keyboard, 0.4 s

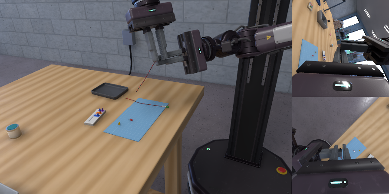R 21 189 562, 18 91 -36, -92 3 -39, 14. L 24 207 579, -93 3 -37, -18 -91 36, 2. Camera 390, -3 48 88, 100 7 0

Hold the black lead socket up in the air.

R> d1 r12 s13 j1 L> d3 w1 x2
